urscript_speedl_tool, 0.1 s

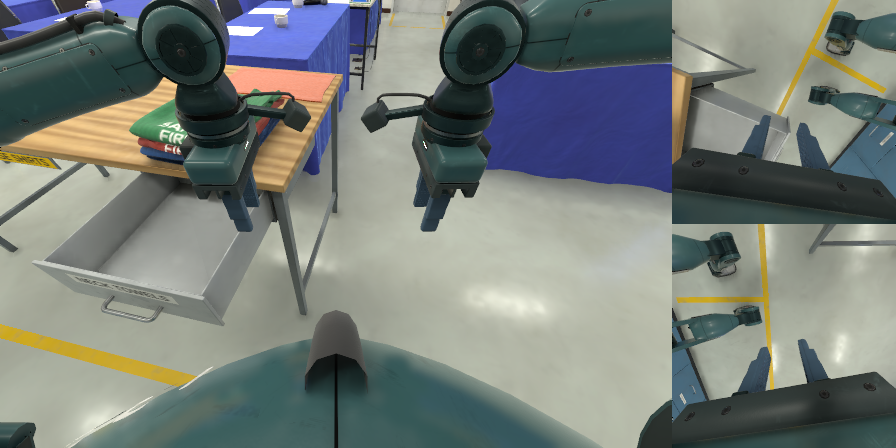R 129 276 273, 2 100 -2, -1 2 100, 39. L -126 274 271, 0 100 0, -1 0 -100, 38. Base. Head 0 48. Camera 1223, 0 74 67, 100 0 0

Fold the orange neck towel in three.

speedl(in_tool([0.000, 0.000, 0.000, 0.00, 0.00, 0.00]), a=5) # right
rq_move(164) # right
speedl(in_tool([0.000, 0.000, 0.000, 0.00, 0.00, 0.00]), a=5) # left
rq_move(167) # left
set_base([0.079, -0.166, 0.10])
set_head([0.00, 0.00])
